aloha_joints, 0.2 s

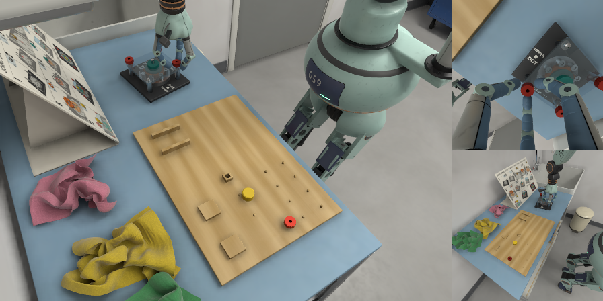R joints 26 33 105 5 35 40, 428 -214 68, 0 0 -100, 35 -94 0, 28, tips 0 -22 146, 19 11 147, -19 11 147. Torso joints 289. Base. Camera 739 479 606, -38 -52 -77, -85 53 6
[0.448, 0.581, 1.836, 0.092, 0.615, 0.694, 0.20, 0.000, -0.022, 0.146, 0.019, 0.011, 0.147, -0.019, 0.011, 0.147, 0.289, 0.000, 0.000, 0.000]

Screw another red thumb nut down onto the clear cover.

[0.448, 0.581, 1.836, 0.092, 0.615, 0.174, 0.20, 0.000, -0.022, 0.146, 0.019, 0.011, 0.146, -0.019, 0.011, 0.146, 0.289, 0.000, 0.000, 0.000]
